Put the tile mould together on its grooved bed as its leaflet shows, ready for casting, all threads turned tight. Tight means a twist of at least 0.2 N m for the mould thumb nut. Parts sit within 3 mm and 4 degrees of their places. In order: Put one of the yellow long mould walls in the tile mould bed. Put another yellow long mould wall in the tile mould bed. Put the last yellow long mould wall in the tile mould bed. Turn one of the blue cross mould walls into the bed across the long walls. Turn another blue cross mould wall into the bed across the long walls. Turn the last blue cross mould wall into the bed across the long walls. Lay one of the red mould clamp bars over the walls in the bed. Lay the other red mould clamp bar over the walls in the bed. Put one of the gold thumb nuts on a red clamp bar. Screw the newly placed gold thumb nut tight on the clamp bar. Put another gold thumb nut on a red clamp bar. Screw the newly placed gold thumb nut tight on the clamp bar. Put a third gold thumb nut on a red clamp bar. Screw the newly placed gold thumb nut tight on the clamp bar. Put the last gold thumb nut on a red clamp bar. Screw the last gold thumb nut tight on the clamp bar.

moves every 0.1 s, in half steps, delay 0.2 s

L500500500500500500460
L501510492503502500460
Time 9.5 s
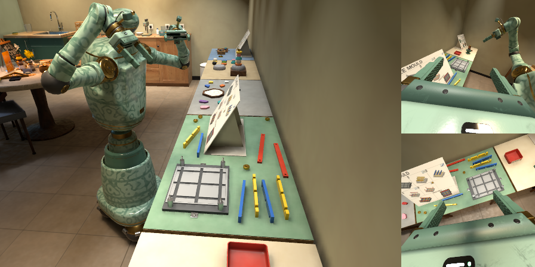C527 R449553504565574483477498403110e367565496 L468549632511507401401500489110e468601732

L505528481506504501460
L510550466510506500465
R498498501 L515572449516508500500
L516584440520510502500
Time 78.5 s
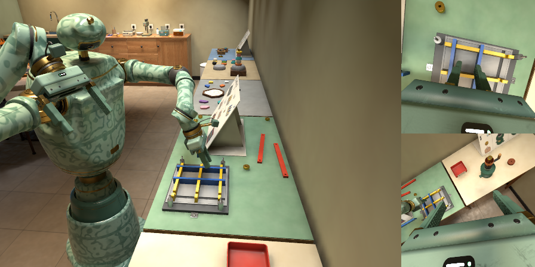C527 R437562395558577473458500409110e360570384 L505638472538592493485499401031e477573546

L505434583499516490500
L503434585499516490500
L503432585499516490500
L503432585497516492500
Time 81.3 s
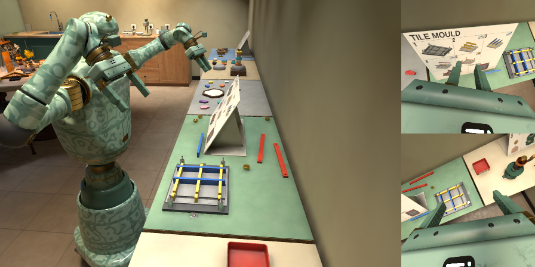C527 R459562431561577481471500404110e382570406 L508579589557577470453500412031e447556664

B498523519
hold
R498502494502500499500
R497502492
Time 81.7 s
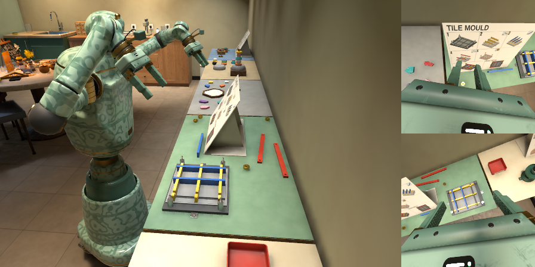C527 R468562451562577485478499403110e395570422 L506579612559577474459500409031e438556684

hold
hold
hold
hold
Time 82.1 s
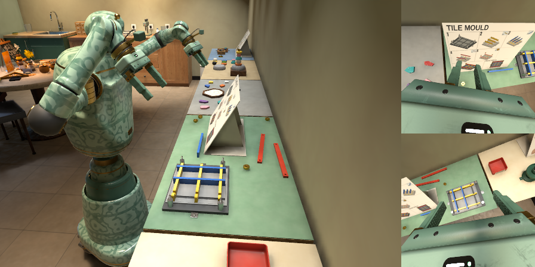C527 R468562450563577486478500403110e395570422 L505579611559577474459500409031e438556685

R502514511498494501500
R509530528497486502460
R516546542494478502460
R518556550494472502460
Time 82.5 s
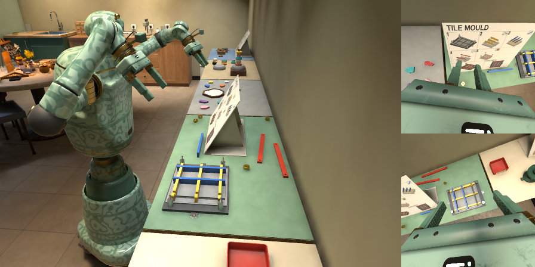C527 R468565452563577487481499402110e395571422 L505579611559577474459500409031e438556685

R517562556494466502460
R517562556493464500464
R517560556493466500500
R516558554493466500500
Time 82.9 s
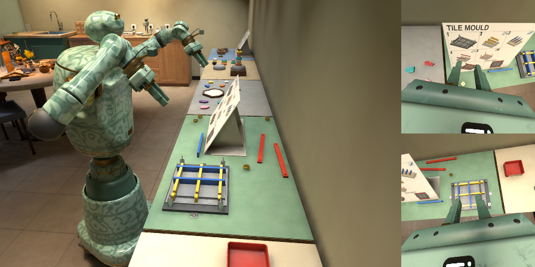C527 R472577463563577497503494400026e394574422 L505579611559577474459500409031e438556685

R517558551491464501500
R517554551492464498500
R516554550492464498500
R515554548492464498500
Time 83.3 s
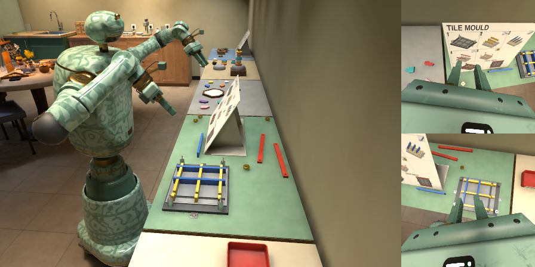C527 R476590474562578508529487405026e396578422 L505579611559577474459500409031e438556685

R515552548493466497500
R515552548492466495500
R515552548492466495500
R515552548492466495500
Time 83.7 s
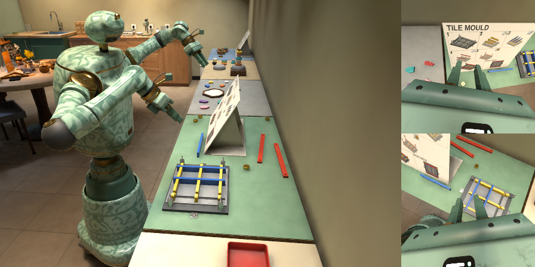C527 R479602485560578520552481417026e400583423 L505579611559577474459500409031e438556685

R515552548494466494500
R515552548494466494500
R515552548494466494500
R515554548494466494500
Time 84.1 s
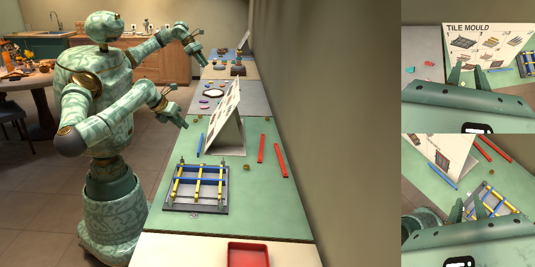C527 R483614495556577531571475435026e405590426 L505579611559577474459500409031e438556685

R515556548494466494500
R516556550496466493500
R515558552496466493500
R515560552495466492500
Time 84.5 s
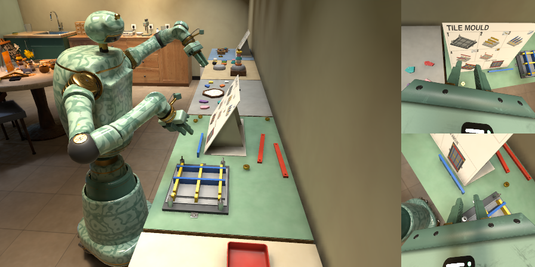C527 R486627506549577541585469457026e412598430 L505579611559577474459500409031e438556685

R515560552496468491500
R515558552497470492500
R512546540499478496500
R508530526501486497500
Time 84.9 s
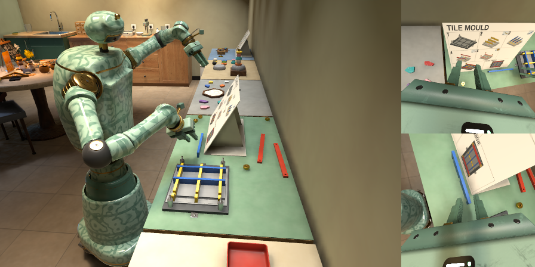C527 R490641518542575551591463481026e418607436 L505579611559577474459500409031e438556685

R503514512499494498500
hold
hold
hold
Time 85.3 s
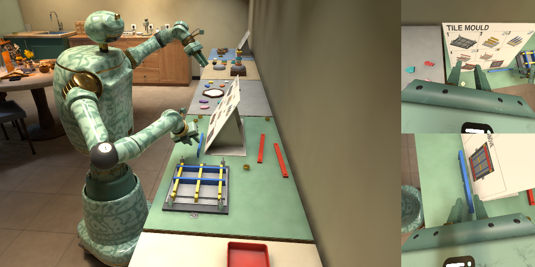C527 R491647523538575554592461490026e422611440 L505579611559577474459500409031e438556685

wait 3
R504510514
R511524528500498500500
R518534538
R520538537
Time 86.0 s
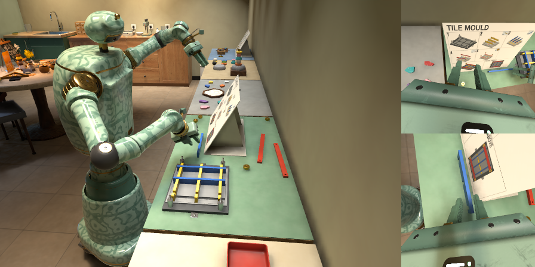C527 R492647524538575554591461490026e422612441 L505579611559577474459500409031e438556685

R517532530
R512524518
R505512508
hold
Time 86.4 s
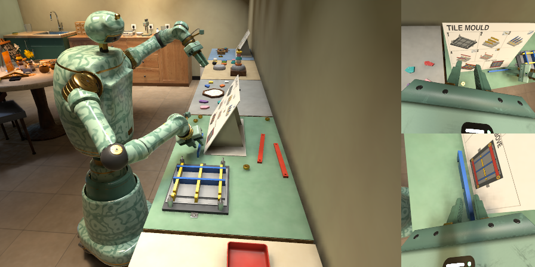C527 R496655532537575554592461491026e427617448 L505579611559577474459500409031e438556685

hold
R498498501500500500474
R500500500
R500500500
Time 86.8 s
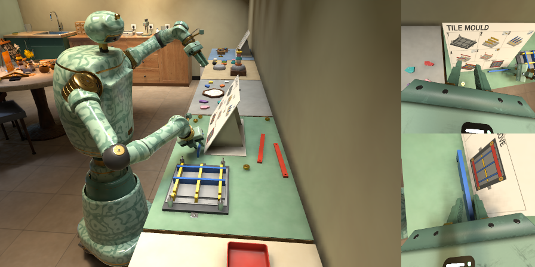C527 R496657533538575554592461490026e428618449 L505579611559577474459500409031e438556685

hold
hold
hold
R497482495
R493462486500502500500
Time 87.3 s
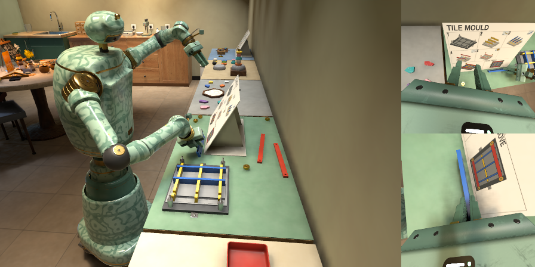C527 R497657533538575554592461490009e428618450 L505579611559577474459500409031e438556685

R483450466501512502500
R472448449502522506500
R467452443503528508500
R469458441503532508500
